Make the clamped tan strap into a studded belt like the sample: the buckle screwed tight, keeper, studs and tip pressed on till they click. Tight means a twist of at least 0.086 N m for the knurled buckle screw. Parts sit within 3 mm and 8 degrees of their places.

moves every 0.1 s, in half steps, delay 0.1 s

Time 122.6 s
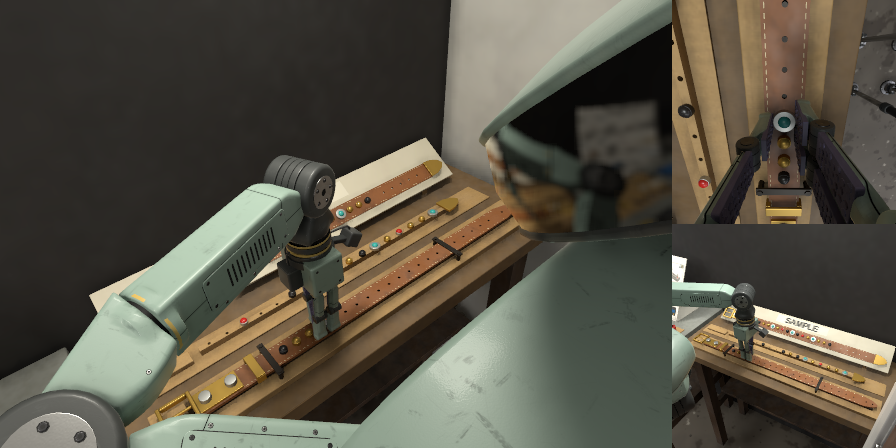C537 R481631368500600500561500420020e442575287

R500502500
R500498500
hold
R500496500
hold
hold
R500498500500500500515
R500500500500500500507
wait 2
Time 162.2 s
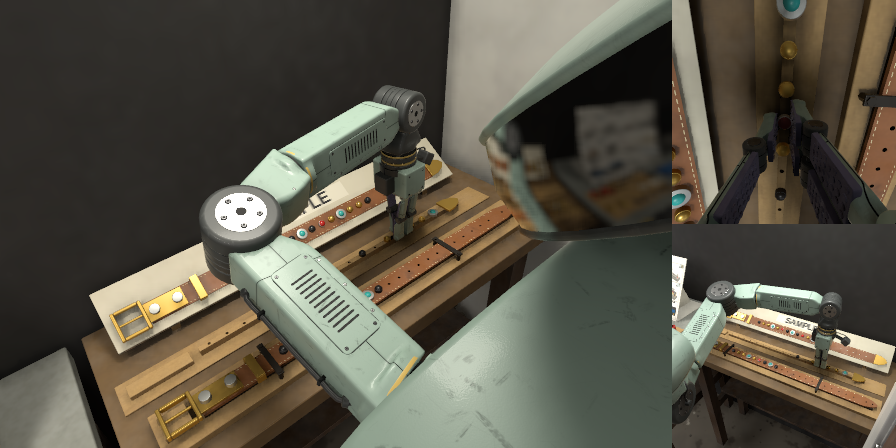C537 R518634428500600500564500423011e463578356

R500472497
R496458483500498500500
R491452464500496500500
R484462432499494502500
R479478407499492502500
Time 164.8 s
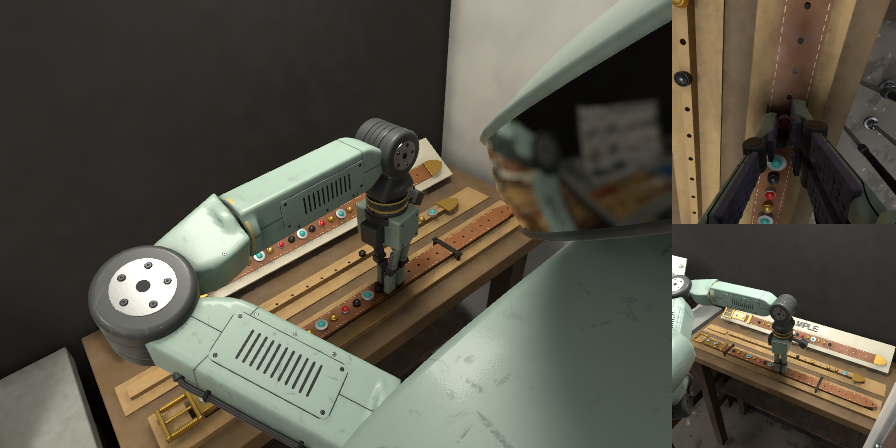C537 R509631390500600500573500432011e446574325

R500496500
hold
hold
R500498500500500500515
R500500500500500500508
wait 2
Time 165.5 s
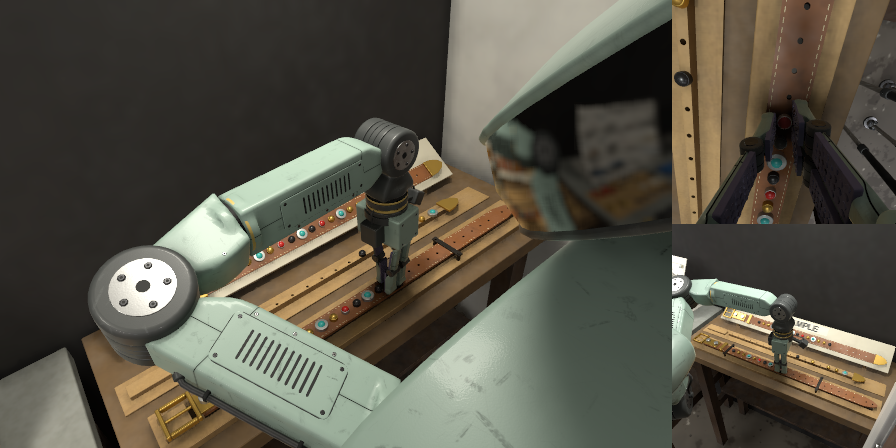C537 R509631390500600500573500432018e446574325

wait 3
R500490500
R500478503500500500504
R501470514
R503470531
R504478561
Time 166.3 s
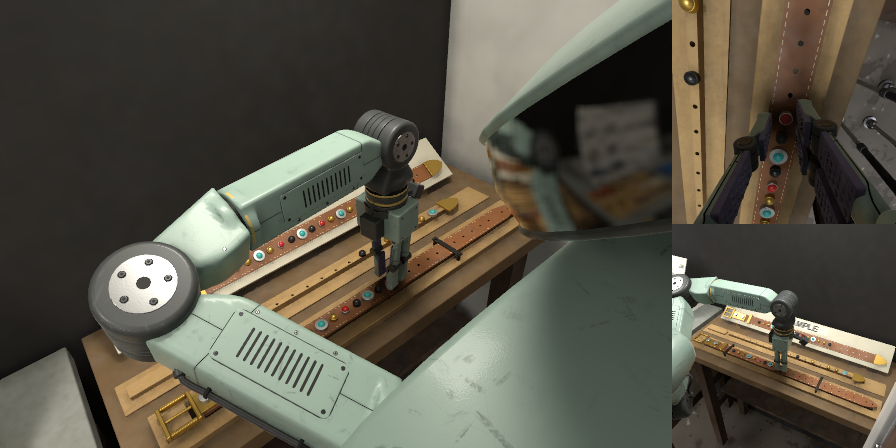C537 R509627391500600500573500432023e447573326

R506488583
R507496597
R507500600
R506508592
R505518575
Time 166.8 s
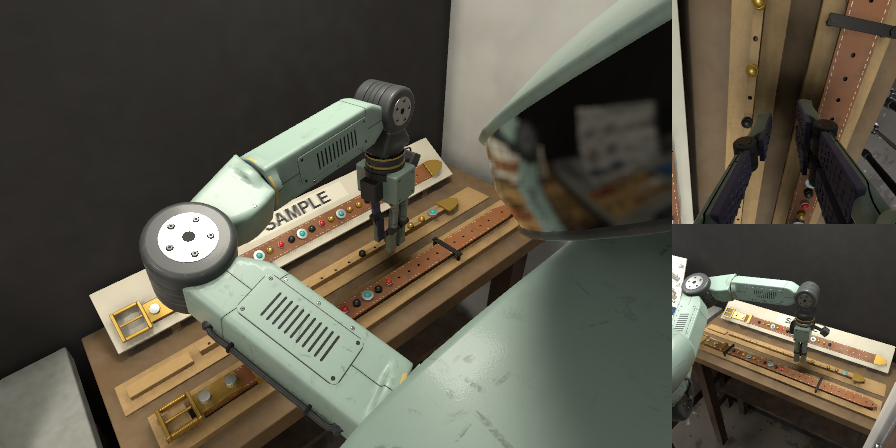C537 R511624412500600499573499432023e455572342

R503522549
R501522527
R501514508
hold
hold
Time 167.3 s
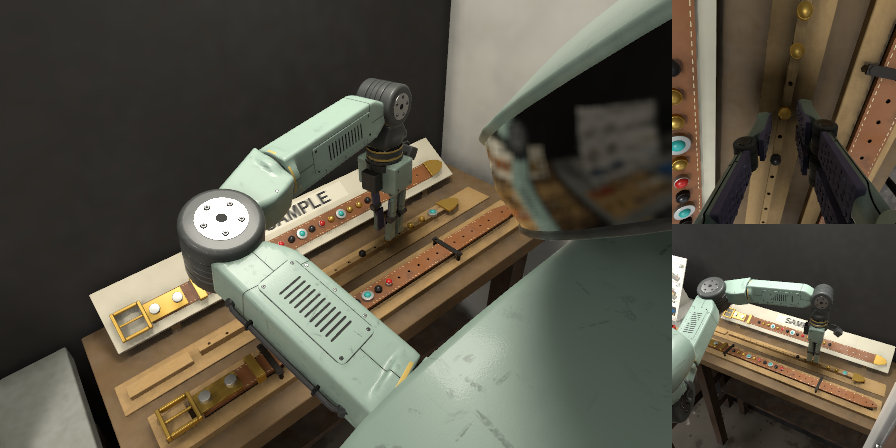C537 R511629423500600500573499432023e459575350

hold
R500510500
R500520500
R500526500
R499522502
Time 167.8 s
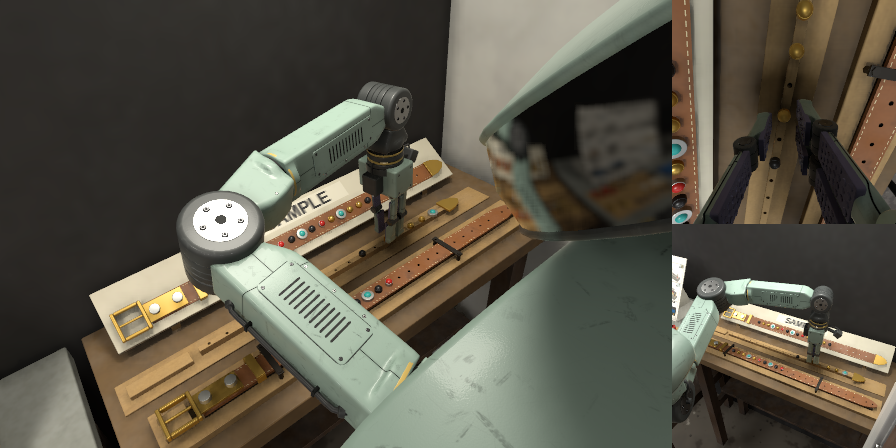C537 R511631423500600500573500432023e459576350

R498514499
hold
R500500500
R500498500500500500477
R500500500
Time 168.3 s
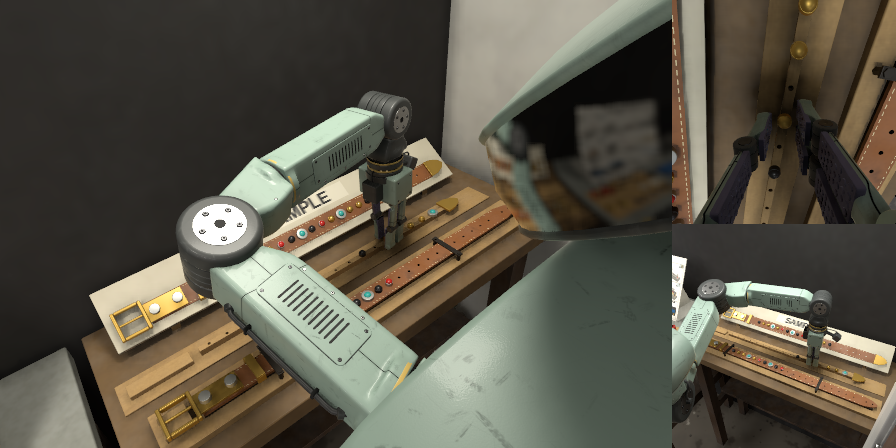C537 R511634423500600500573500432023e458577350

R500500500
hold
hold
hold
hold
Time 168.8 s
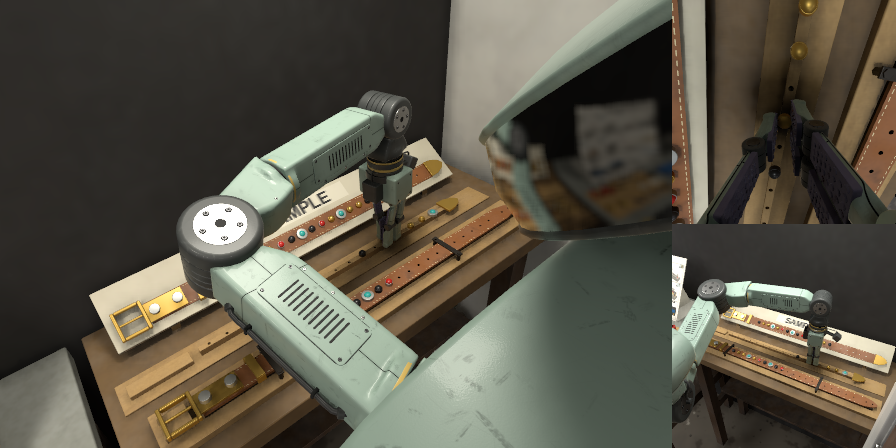C537 R511634423500600500573500432012e458577350

hold
hold
hold
R500490500
R501480498
R501464490
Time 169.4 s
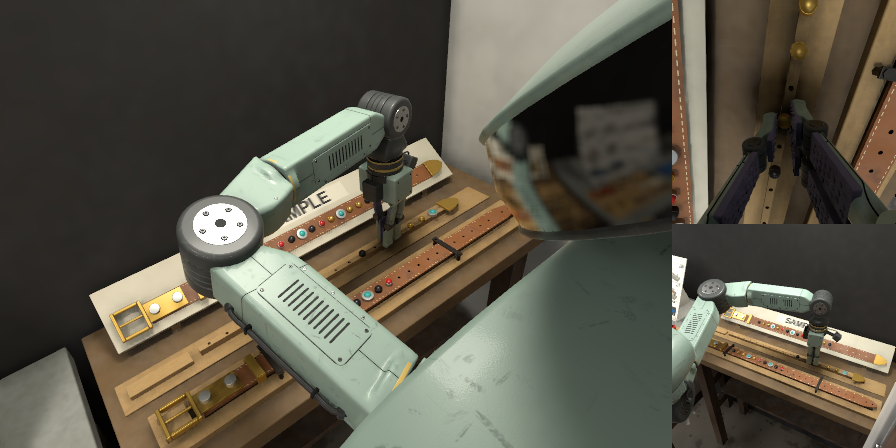C537 R511633423500600500573500432011e458577350

R501456477
R503460453
R507474430
R507488414
R509498406
